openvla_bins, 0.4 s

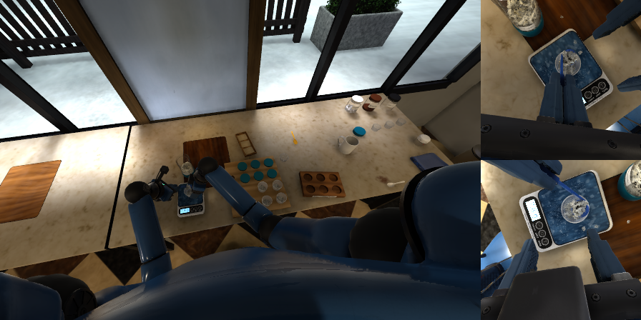R -214 135 820, -42 49 76, -1 -84 54, 66. L -299 131 805, 21 10 97, 82 52 -23, 6. Base. Head -10 57. Camera 922, 0 -54 -84

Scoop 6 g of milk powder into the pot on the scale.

128 128 128 128 128 128 179 119 147 136 174 158 109 0 128 128 128 128 128
